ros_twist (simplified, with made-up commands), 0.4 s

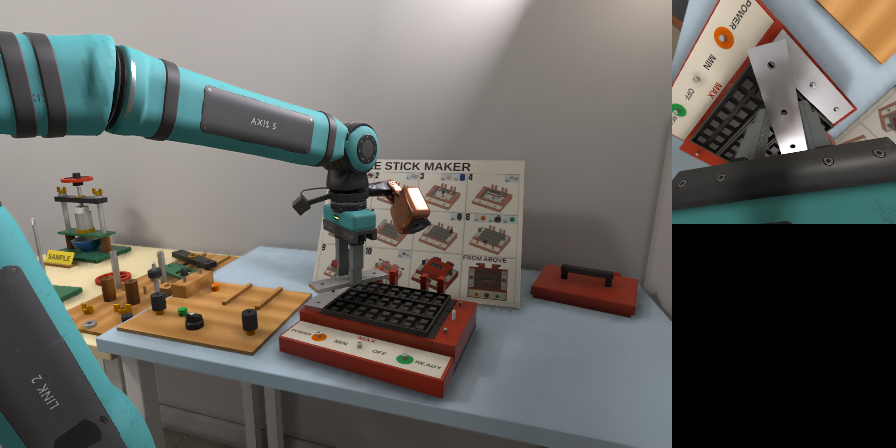R 361 -226 99, 0 0 -100, 81 59 0, 36. Camera -349 -310 368, 96 14 -24, 14 -99 -2

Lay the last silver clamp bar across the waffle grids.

twist: {linear: {x: -0.063, y: -0.223, z: -0.003}, angular: {x: -0.01, y: 0.00, z: 0.71}}
gripper: {position: 0.013}
